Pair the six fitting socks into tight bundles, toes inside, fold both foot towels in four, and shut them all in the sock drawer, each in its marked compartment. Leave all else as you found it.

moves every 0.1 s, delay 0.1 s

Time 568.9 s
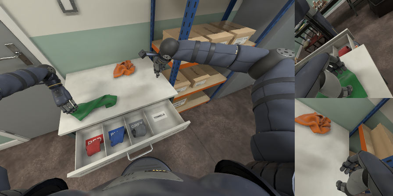C552 R515595370500600500490500599024t515527624i521566625m504567625r487567621l472568610e594545315 L384626328500600500443500582039t515480624i521426625m504427625r488426622l472424609e377551278 E495552

L500490500500489500500e496495494
L500492500500486500500
L500493500500485500500
L500494500500485500500
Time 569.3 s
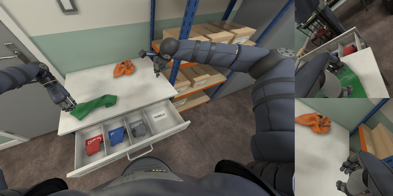C552 R515594370500600500490500599024t515527624i521566625m504567625r487567621l472568610e594544315 L384621328500600500429500571039t515480624i521426625m504427625r488426622l472424609e375549275 E495552

L500495500500484500500
L501495501500484500500
L501495501500483500500
L501495501500483499500
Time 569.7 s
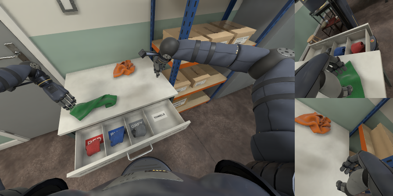C552 R515594370500600500490500599024t515527624i521566625m504567625r487567621l472568610e594544315 L385619328500600500414500552039t515480624i521426625m504427625r488426622l472424609e373549270 E495552

L500496501500483500500
L500497501500483500500e494497486
L501497501501483500500
L501497501501483500500
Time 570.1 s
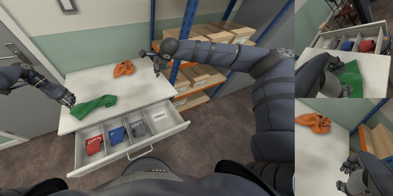C552 R515595370500600500490500599024t515527624i521566625m504567625r487567621l472568610e594545315 L385618329500600500404500527039t515480624i521426625m504427625r488426622l472424609e370549264 E495552

L501497501500483499500
L501497502500483499500
L501497502500483500500
L501497501500483500500
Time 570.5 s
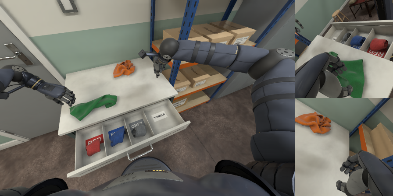C552 R515595370500600500490500599024t515527624i521566625m504567625r487567621l472568610e594545315 L385617329500600500400500502039t515480624i521426625m504427625r488426622l472424609e368549258 E495552

L501498501500483500500e496496485
L500498501500483500500
L501497502501484500500
L501498502501485500500
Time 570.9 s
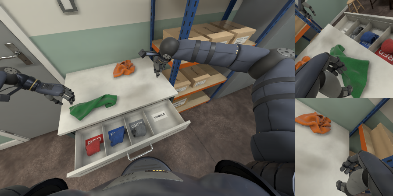C552 R515594370500600500490500599024t515527624i521566625m504567625r487567621l472568610e594544315 L385615330500600500403500476039t515480624i521426625m504427625r488426622l472424609e366548251 E495552

L501498502500485500500
L500498502500485500500
L501498502500486500500
L501499502500487500500
